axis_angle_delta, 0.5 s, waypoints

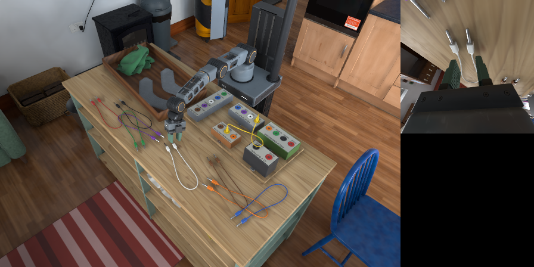R 757 102 65, 29 18 -94, -93 30 -23, 34. Base. Camera 1367 851 1171, -49 -46 -74, -69 72 1

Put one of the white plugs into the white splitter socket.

position: -0.1 0.1 -4.3; rotation: -0.01 0.11 -0.99 0.9; gripper: 2.5
base: 0.0 0.0 0.0
